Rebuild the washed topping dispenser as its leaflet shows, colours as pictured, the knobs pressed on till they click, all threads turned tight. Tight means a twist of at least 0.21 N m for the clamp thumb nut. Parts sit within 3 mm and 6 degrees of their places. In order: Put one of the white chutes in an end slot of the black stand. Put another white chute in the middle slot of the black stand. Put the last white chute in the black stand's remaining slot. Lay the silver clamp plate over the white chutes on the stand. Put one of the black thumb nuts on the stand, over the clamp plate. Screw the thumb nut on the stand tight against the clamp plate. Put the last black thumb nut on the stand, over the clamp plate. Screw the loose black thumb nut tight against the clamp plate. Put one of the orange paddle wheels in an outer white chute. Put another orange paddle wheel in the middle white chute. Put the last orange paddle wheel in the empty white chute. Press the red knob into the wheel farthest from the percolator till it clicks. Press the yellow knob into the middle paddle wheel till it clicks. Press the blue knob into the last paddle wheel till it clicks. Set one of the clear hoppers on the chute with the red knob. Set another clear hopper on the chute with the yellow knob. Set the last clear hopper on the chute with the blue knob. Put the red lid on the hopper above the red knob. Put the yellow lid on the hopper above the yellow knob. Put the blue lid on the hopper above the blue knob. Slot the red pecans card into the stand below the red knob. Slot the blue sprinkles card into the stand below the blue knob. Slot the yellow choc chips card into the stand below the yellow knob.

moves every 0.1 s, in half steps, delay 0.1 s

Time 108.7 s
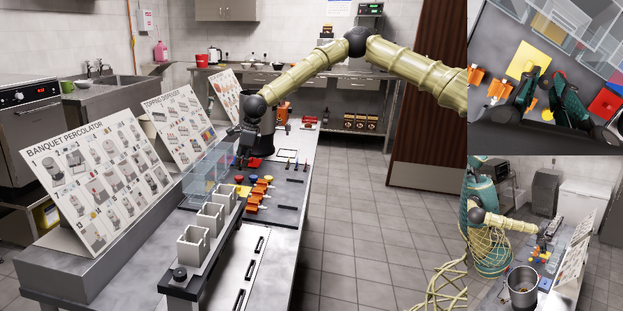C523 R508625529481598503497497600027e619516572

R491480442496464499500e489508495
R493478442496464499500e489510495
R493480444496462499500e487510494
R493482442494462498500e486510492
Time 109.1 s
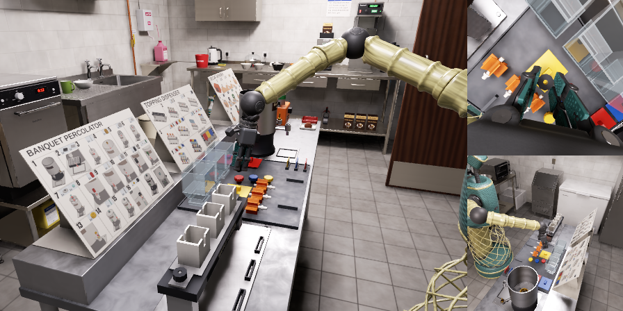C523 R507621519482598496473499596027e617517571

R493480442494462498500e484510491
R493478442496462499500e482510489
R493478444496464501500e482510489
R493482442496464501500e481510486
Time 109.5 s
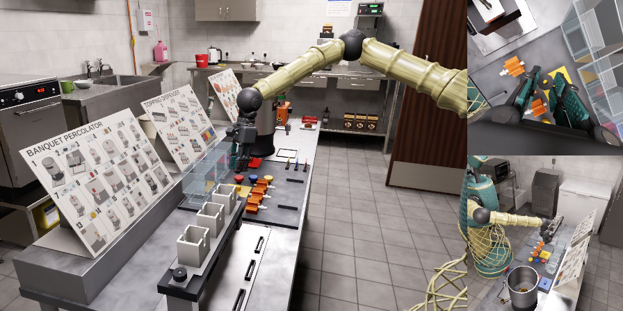C523 R506617506486598488447502585027e613519569

R491480442495464503500e481508486
R491478442495464503500e482512489
R493478442495464505500
R493480442493462504500
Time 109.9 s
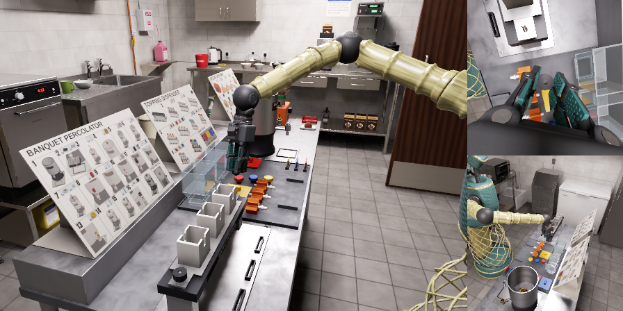C523 R504612492488597481424504565027e608521565

R493480442492462506500
R493480444494464507500
R493480444494464507500e479518486
R493482444493464504500e480524488
